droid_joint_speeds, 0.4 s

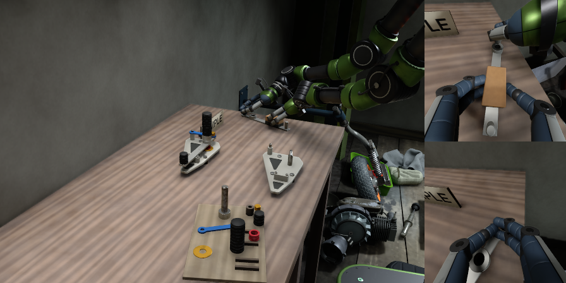R joints 30 22 49 67 -77 9, 676 -365 26, 81 12 -57, 15 -99 0, 0, tips 0 -3 144, 12 5 146, -12 4 146. L joints -47 24 51 54 -33 55, 538 -291 29, 64 -35 -68, -48 -88 0, 28, tips 0 22 144, 12 -22 146, -12 -24 146. Torso joints 690. Base. Camera 396 1188 596, 24 -88 -41, -97 -26 0

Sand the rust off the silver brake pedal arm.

[0.00, 0.00, 0.01, 0.00, 0.00, 0.00, 1.00, 0.000, -0.003, -0.002, 0.000, 0.000, 0.000, 0.000, 0.004, 0.000, 0.04, 0.42, -0.72, 0.44, 0.11, -0.54, 0.89, 0.000, 0.000, 0.000, 0.000, 0.000, 0.000, 0.000, 0.000, 0.000, 0.000, 0.000, 0.000, 0.000]
